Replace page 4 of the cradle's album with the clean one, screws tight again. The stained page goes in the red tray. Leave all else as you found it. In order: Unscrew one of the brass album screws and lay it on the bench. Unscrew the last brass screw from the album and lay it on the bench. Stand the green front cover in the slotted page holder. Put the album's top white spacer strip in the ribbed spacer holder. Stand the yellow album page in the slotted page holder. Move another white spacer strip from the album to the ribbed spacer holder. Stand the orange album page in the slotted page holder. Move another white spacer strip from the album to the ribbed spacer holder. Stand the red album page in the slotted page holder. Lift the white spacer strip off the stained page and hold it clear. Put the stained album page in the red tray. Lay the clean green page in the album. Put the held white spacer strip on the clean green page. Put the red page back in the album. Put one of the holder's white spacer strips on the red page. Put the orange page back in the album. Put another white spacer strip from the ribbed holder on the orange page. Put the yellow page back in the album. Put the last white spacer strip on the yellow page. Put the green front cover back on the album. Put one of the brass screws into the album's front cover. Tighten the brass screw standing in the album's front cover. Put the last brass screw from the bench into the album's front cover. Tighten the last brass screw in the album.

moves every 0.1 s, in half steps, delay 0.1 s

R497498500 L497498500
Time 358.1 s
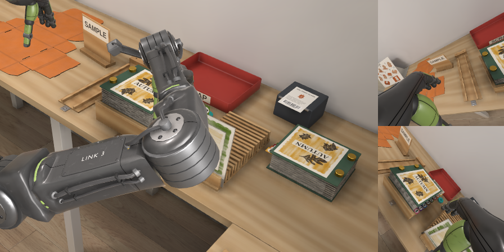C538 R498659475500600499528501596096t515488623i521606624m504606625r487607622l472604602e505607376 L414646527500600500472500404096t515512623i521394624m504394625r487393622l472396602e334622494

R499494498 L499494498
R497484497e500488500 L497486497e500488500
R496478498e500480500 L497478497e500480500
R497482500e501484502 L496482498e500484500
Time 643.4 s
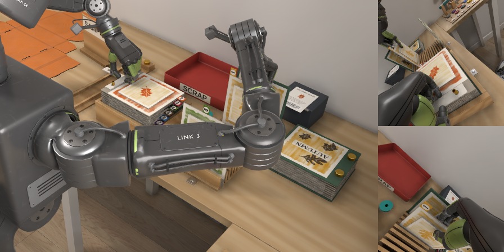C538 R553670510502600493556505583002t515537624i524554626m505553625r489543556l478542551e542635417 L466687539500600500419500559009t517471607i518438608m506457574r490460565l479461559e374632552

R497502500 Lt501495498i501506498m500500497l501500497
Li501507497m500500497r500500497
Lt501495498i502508497m500500497r500500497l501499498
R499498498 Lt501494497i502509496m500500497l500500498
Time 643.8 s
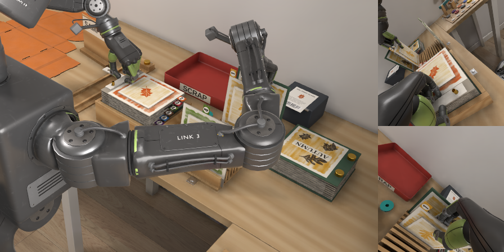C538 R552670510502600493556505583002t515537624i524554626m505553625r489543556l478542551e542635417 L466687539500600500419500559009t517470607i518438609m506456569r490460562l479460556e374632552

Lm500500497r500500497l500500498
Rt500511496i499495498m500494497 L497500497
Rt500504499i500498499m500498499 L497498497m500500497r500499497l500499498
R498496501t500499500i500501500m500501500 L497496497
R501492504t500497500i500504500m500503500 L497490497
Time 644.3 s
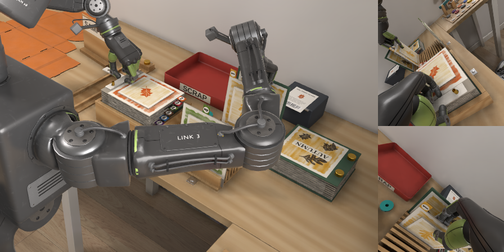C538 R553670510502600493556505583004t515535624i525554625m506554625r489543556l478542551e542635417 L466687539500600500419500559009t518470607i518438609m506456565r490459558l479460553e374632552

R502488506t500495500i500505500m500505500 L497484497m500499498r499499498l500499498
R504480505t500489500i500512500m500514500r500500503l501498503 L497480497
R502468506t500492500m500517500r500499504l501497504 L497480497
R499454508500504503500t500497500i499507500m501519501r500498507l500499504e494474518 L499484498
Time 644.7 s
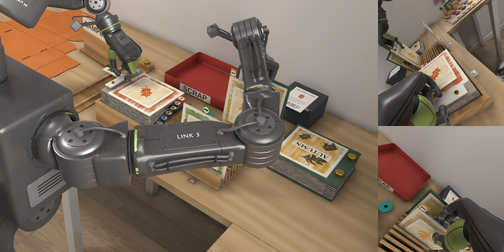C538 R553667511502600493556505583021t515526624i524565625m506561624r490542559l478540553e542634419 L466684538500600500419500559009t517470607i518438609m506455563r490458556l478459551e373630552

R493448511499510508500m501514501l501498503 L499488498
R481442508497522515500m501510501r500500503l501498503 Lr500498500
R467440504496532524500m500503501r500500502l501499503
R453450500495544535500m500495501r500500502 L497496500
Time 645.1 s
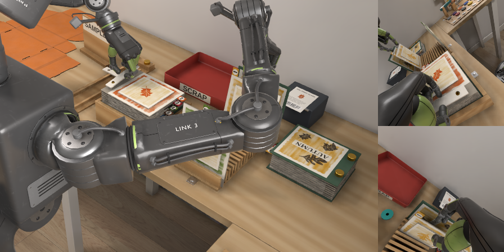C538 R548654513486599492569515570028t515527624i523567625m506574625r490541564l479538558e540627425 L466683538500600500419500559009t518470607i518438609m506455563r490457556l478459551e373630552

R445462497495552541500m500492500
R442478494495556544500r500500502l500500501
R444488492495556544500l500500501
R444494495493556545500m500499500e496498511
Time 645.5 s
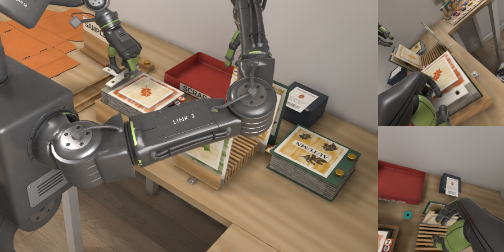C538 R537650512457590499582539542025t515527624i523567625m507567625r490541566l478539559e538625430 L466683538500600500419500559009t518470607i518438609m506455563r490457556l478459551e373630552

R443498498495558546500e498498507
R447506502496558545500e502512506
R451516507495558544500r500499500e504522505
R453524516493558545500e504526505
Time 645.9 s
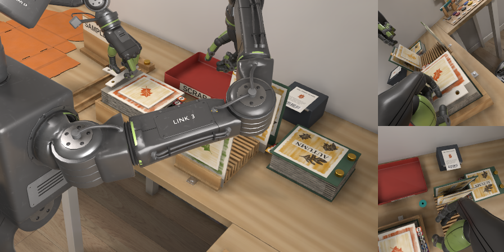C538 R525651514434572520575566505024t515527624i523567625m506567625r490541566l478539559e538627430 L466682538500600500419500559009t518470607i518438609m506455563r490457556l478459551e373630552

R456532522495556544500
R463540521497548539500
R470548517496540532500
R478554511496530524500
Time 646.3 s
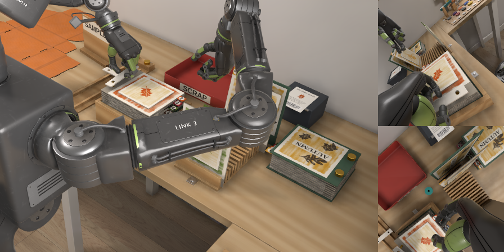C538 R516659519427553543550584479024t515527624i523567625m506567625r490540566l478539559e540634430 L466683538500600500419500559009t518470607i518438609m506455563r490457556l478459551e373630552

R484558506499520514500
R491556502499512508500
R496552501500508506500
R497540500500506503500
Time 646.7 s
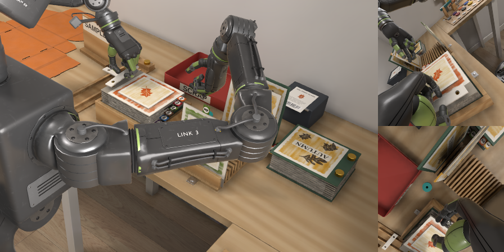C538 R514672520429548551539588473024t515527624i523567625m506567625r490540566l478539559e541641427 L466683538500600500419500559009t518470607i518438609m506455563r490457556l478459551e373630552

R497526500500504503500
hold
R499502498
hold
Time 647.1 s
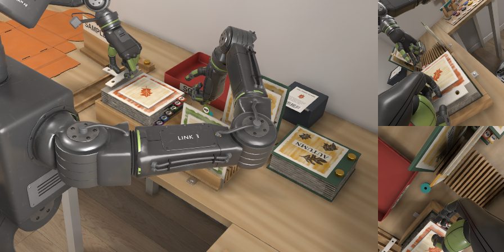C538 R514675521429547552538588473024t515527624i523567625m506567625r490540566l478539559e541643427 L466683538500600500419500559009t518470607i518438609m506455563r490457556l478459551e373630552

hold
L499496498
L499494498
L497490497
L497488497
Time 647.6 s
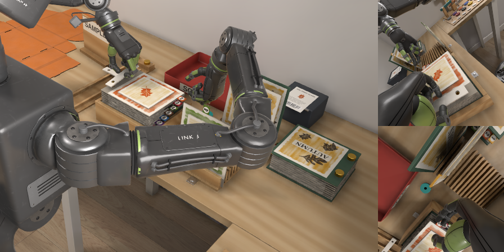C538 R514675521429547552538588472024t515527624i523567625m506567625r490540566l478539559e541643427 L466682538500600500419500559009t518470607i518438609m506455563r490457556l478459551e373630552

L499488498
L499490498
hold
hold
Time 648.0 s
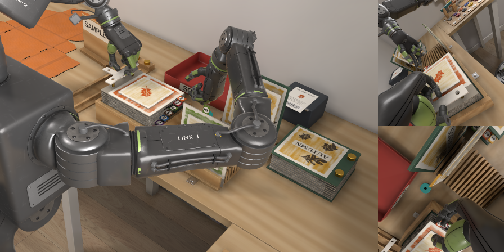C538 R514675521429547552538588473024t515527624i523567625m506567625r490540566l478539559e541643427 L466680538500600500419500559009t518470607i518438609m506455563r490457556l478459551e373629552

hold
R497508497 L494490502500498500500
R496520498 L490480506500494500500
R496534498e500510497 L482476515500486500500
R494540500e500510497 L474480525500474500500
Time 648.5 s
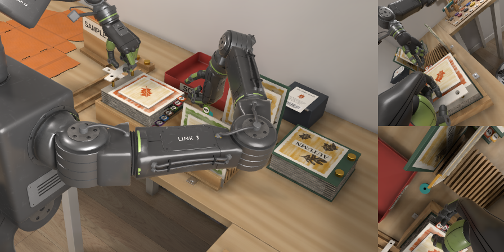C538 R514679520429547552538588473024t515527624i523567625m506567625r490540566l478539559e541645426 L464677540500600500416500555009t518470607i518438609m506455563r490457556l478459551e370627551

R491534502 L463488536500460500500
R485522507 L454500544500448500500e434488487
R481508511 L450508550500442500500e432486484
R479500512 L450514550500440500500e436490483
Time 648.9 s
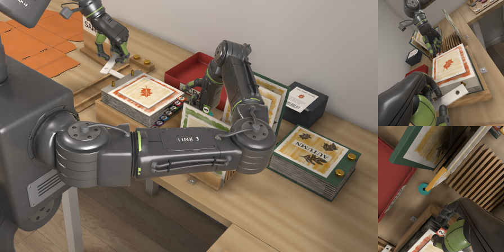C538 R510685522429547552538588473024t515527624i523567625m506567625r490540566l478539559e541647427 L454677551500600500401500517009t518470607i518438609m506455563r490457556l478459551e357625549

R486490509 L455518546500440500500e447494484
R491484505 L460522539500438500500e459494485
R494476502 L470526530500438500500
R493472501 L480532522500438500500
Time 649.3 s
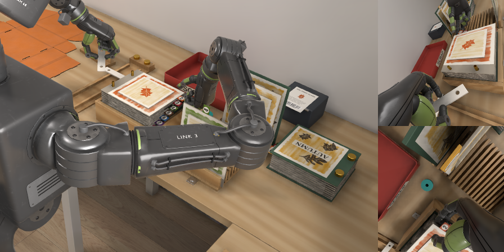C538 R509682524429547552538588472025t515527624i523567625m507567625r490540566l478539559e540645429 L447682558500600500403500477009t518470607i518438609m506455563r490457556l478459551e348624546

R488476502 L487538516500438500500
R481480503 L492540512500440500500
R473484502 L493542511500442500500
R467488499501498502500 L493542511500444500500
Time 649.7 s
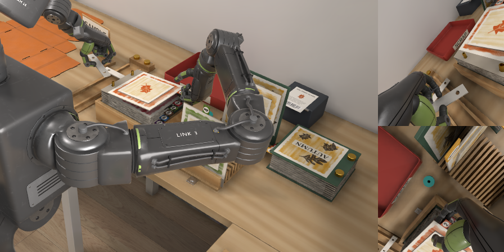C538 R505678524429547552538588472025t515527624i523567625m507567625r490540566l478539559e540644431 L444691562500600500422500437009t518470607i518438609m506455563r490457556l478459551e350625547

R466492487505498506500 L495544507500454500500e532512513
R465496477506498510500 L495548504500466500500e530512511
R467498473506496510500 L497550500501482502500e522516510
R468500472506496508500 L499546498501492502500e518520509
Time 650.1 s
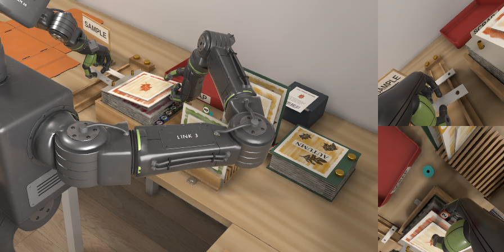C538 R498677521425541552533591476025t515527624i523567625m507567625r490540566l478539559e541646428 L444702563500600500440500420009t518470607i518438609m506455563r490457556l478459551e356628549

R474498478506496508500 L500536500e511520507
R482498484505498506500 L499526498e508512504
R489498491 L499514498
L499506498
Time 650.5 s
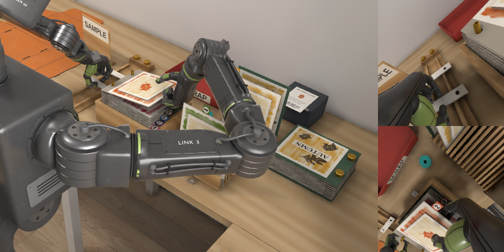C538 R493677517423536553530593480025t515527624i523567625m507567625r490540566l478539559e541647424 L444708563500600500441500419009t518470607i518438609m506455563r490457556l478459551e357630550

hold
hold
hold
R499500498504500505500t500505500i500495500m500495500
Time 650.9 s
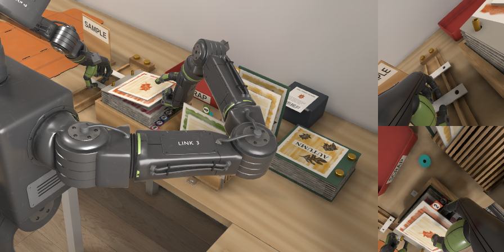C538 R493677517423536552530593480025t515527624i523567625m507567625r490540566l478539559e541647424 L444708563500600500441500419009t518470607i518438609m506455563r490457556l478459551e358631550

R499502498505500509500 Lt499494497
R500506497509500514500i500495500m500495500
R502508499511500517500t500504500i500494500m500495500
R502506496510500515500t500504500i500494500m500495500
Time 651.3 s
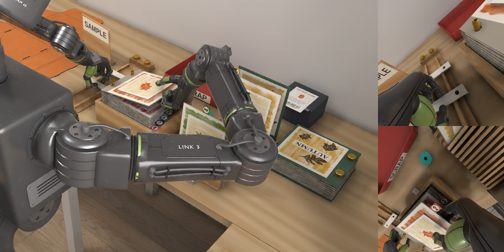C538 R493678518420525554521597486014t515532624i524561626m507561625r490540566l478539559e542651421 L444708563500600500441500419009t518470607i518438609m506455563r490457556l478459551e358631550

R500504497509500511500t500504500i500494500m500495500
Rt500504500i500494500m500495500
R499500498503500503500t500504500i500494500m500495500 L500500500
R497498500504500505500t500501500i500497500m500495500
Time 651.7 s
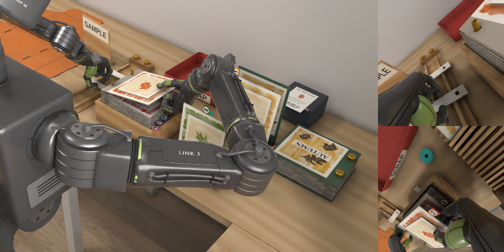C538 R494678517419519555516598490004t515536625i524555626m507555626r490540566l478539559e542653418 L444708563500600500441500419009t517470607i518438609m506455563r490457556l478459551e358631550

R499498498506500510500t500504499i499497499m500498499 L499498498
R499496498507500512500t501511496i499495497m499497497r500501498l501501498
R500496500508500509500t502518493i498493496m499495496r500500497
R500494503505500506500i498492497l501501497
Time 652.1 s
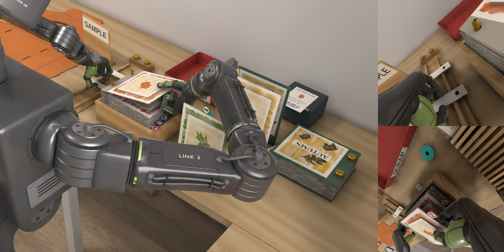C538 R494678517418510556509599494002t515537624i524554626m506554625r490540565l479539558e541656416 L444708563500600500441500419009t517470607i518438609m506455563r490457556l478459551e358631550

R501494504504500505500i498491497m500493497r500500497
R501492504t501515495r500500497l500500498
R500490500503500503500r500500497l500500498
R496488495503500503500r500500497l500500498
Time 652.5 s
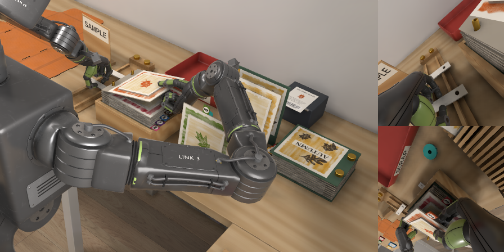C538 R494676518417508556506600496002t515537624i524554626m507554625r490540561l479540555e541656417 L444708563500600500441500419009t517470607i518438609m506455563r490457556l478459551e358631550

R494490490503500503500
R495490491503500503500t502517494r500501497l500501498
R497490497
R500488503501500502500
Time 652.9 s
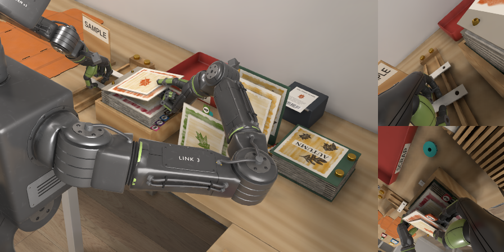C538 R493675517417506556505600497002t515537624i524553626m507554625r490541558l478541552e541656415 L444708563500600500441500419009t517470607i518438609m506455563r490457556l478459551e358631550

R505488506503500503500r500501498l500501498
R503490503
R497492497501500502500
R496494495501500502500r500501499
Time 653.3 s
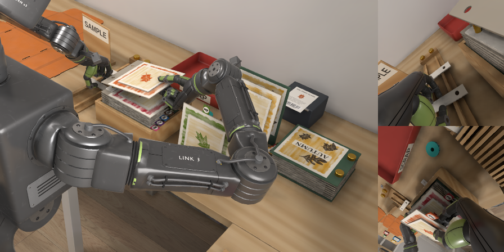C538 R493673518417504556503600498002t515537624i524553626m507554625r490542556l478542551e541656416 L444708563500600500441500419009t517470607i518438609m506455563r490457556l478459551e358631550

hold
R499498498
hold
R499494498 Lt500495497i501506497
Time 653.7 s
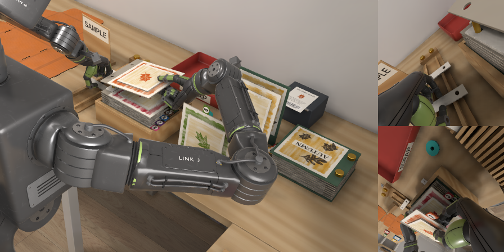C538 R493673518417503556503600498002t515537624i524553626m507554625r490542556l478542551e541656415 L444708563500600500441500419009t517470607i518438609m506455563r490457556l478459551e358631550

R502482496502496496500 Lt500498499i500502499
R506466495502492490500e504472507 Lt500501500i500499500
R512440495501488483500e504458517 Lt500504500i500497500
R518418493502484477500 Lt500506501i500494500
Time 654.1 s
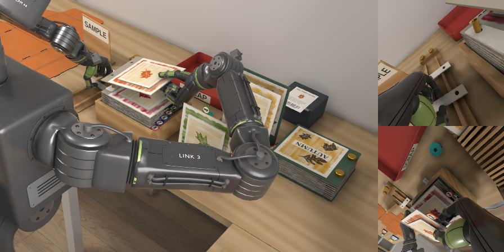C538 R495666517415508552510600500002t515537624i524553626m507554625r490542556l478542551e542651417 L444708563500600500441500419010t517471607i519437609m506455563r490457556l478459551e358631550

R526408491504476468500 L499492498t500506500i499492499m500501505r500502503l500500503
R536408490505472462500 L499484498t500503499m500500506r500501503l500501503
R548416491505468456500 L499466496502508499500i499497499m500500506r500502506l501502506
R556428489507464452500 L499450493502520499500m500500506r500501503l500501503
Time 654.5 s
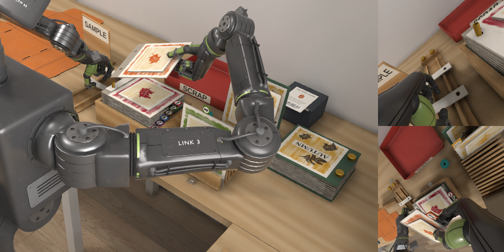C538 R505647515412535532539591509002t515537624i524553626m507554625r490542556l478542551e541639425 L444704563500600501438501422019t517477607i517430608m506456569r490459561l478460556e356629550

R559438487507462450500 L499434490500534500500m500501505l500500503
R562444487508462447500 L500422484500548500500r500500502l500500502e463464481
R562456487506462445500 L505416481500558500500
R562470484506462445500 L508422478500564500500r500500502
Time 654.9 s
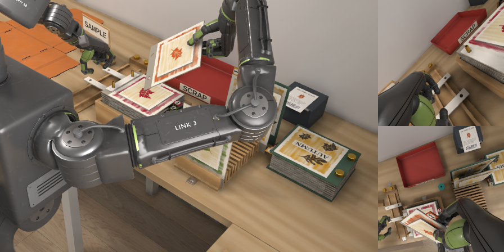C538 R519637511426566511566570528002t515537624i524553626m507554625r490542556l478542551e538627431 L444688559500600500414500449019t517477607i517430608m506457574r490459563l478460558e349623546

R561490483508462447500 L515438474500566500500r500500502l501500501
R561506483508462447500 L521450469500566500500
R561514480506462445500e505492475 L529462466500568500500
R561518480507462447500e509498467 L530468464500568500500r500501501l500501501
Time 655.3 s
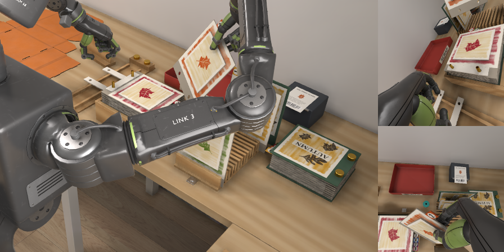C538 R531639508451587499576543549002t515537624i524553626m507554625r490542556l478542551e538623428 L449679554500600500401500490019t517477607i517430608m506457574r490459565l479460559e349622546

R556522479507464450500e511508460 L532472463500566500500
R547530479507466452500 L533476462500566500500r500501501
R536538480505470456500 L541486458500564500500
R524548485505474462500 L546496456500556500500e574510516
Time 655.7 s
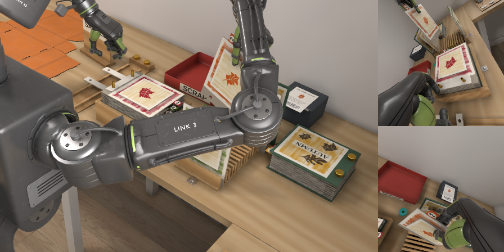C538 R544647504489599495569511571002t515537624i524553626m507554625r490542556l478542551e541626419 L458674545500600500409500542019t517477607i517430608m506457574r490460566l478461560e360624549

R514554491504478468500 L546510459500544500500e570506512
R506552492502482475500 L541518465500532500500
R500538494503488482500 L529518476500518500500
R499524496501492489500 L514514486
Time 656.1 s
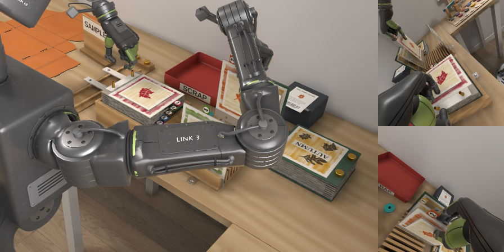C538 R546657502506600497561499579002t515537624i524553626m507554625r490542556l478542551e542632412 L466678539499600500419500559019t517477607i517430608m506457574r490460566l478461560e373626551

R497510497 L503506495500500497500
R496500498
hold
Rt503517494r499501500
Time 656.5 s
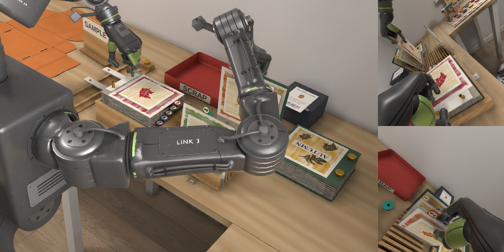C538 R546658502507600497560498580002t515537624i524553626m507554625r490542556l478542551e542633411 L466678538500600500419500559019t517477607i517430608m506457574r490460566l478461560e373626551

hold
hold
R499496498502500499500
L497498500
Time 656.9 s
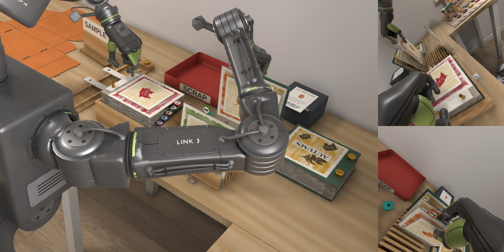C538 R546658502507600497560498580002t515537624i524553626m507554625r489543556l478542551e542633411 L466678538500600500419501559019t517477607i517430608m506457574r490460566l478461560e373626551

R497496500
hold
hold
hold
R498502501497500500500 L499506498
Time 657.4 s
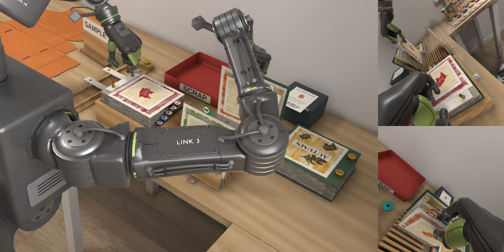C538 R546658502507600497560498580002t515537624i524553626m507554625r489543556l478542551e542633411 L466678539500600500419501559019t517477607i517430608m506457574r490460566l478461560e373626551

R498504501494502500500 L499516498
R497508503494504500500 L497528500
R497506503496504501500 L497534500501500502500
L497532500
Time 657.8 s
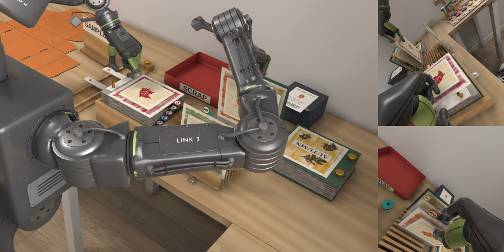C538 R546660503507600494562501578002t515537624i524553626m507554625r489543556l478542551e542632413 L466684539500600500419500559019t517477607i517430608m506457574r490460566l478461560e374629552

L499526498e506506500
L499518498
L499508498
hold
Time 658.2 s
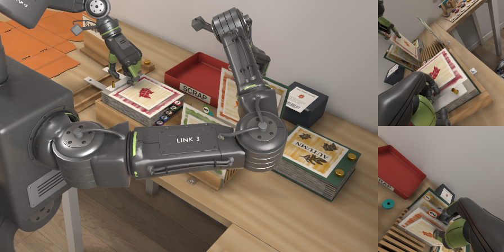C538 R546660503507600493562501578002t515537624i524553626m507554625r489543556l478542551e542633414 L466688539500600500419500559019t517477607i517430608m506457574r490460566l478461560e374630552

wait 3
R499498498
R499500498
R499504498
R497506500
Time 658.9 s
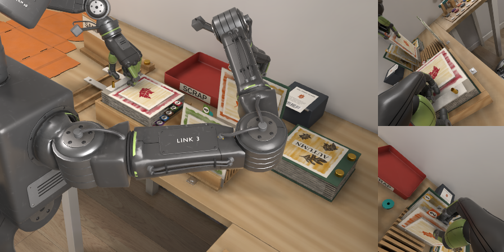C538 R546661503507600493562501578002t515537624i524553626m507554625r489543556l478542551e542633414 L466689539500600500419500559019t517477607i517430608m506457574r490460566l478461560e374630552

R497508500
R497508500
R499504498
R499500498
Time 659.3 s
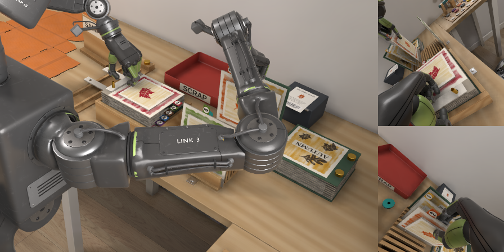C538 R546663503507600493562501578002t515537624i524553626m507554625r489543556l478542551e542634413 L466689539500600500419500559019t517477607i517430608m506457574r490460566l478461560e374630552

hold
hold
R499502498 L499500498t500495500i500505500
R502508499498500501500 L499502498
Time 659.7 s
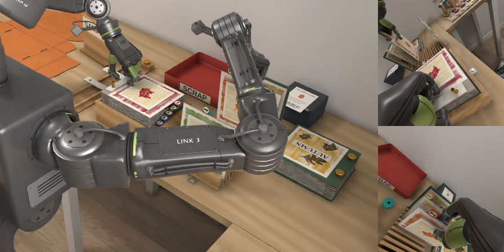C538 R546663503507600493562501578002t515537624i524553626m507554625r489543556l478542551e542634413 L466689539500600500419500559018t517476607i517431608m506457574r490460566l478461560e374630552

R503514500498500504500 Li500505500
R507518502497500505500 Lt500498500i500505500
R507520502497502505500 Li501505500
R504520502498500504500 Lt500498500i501505500
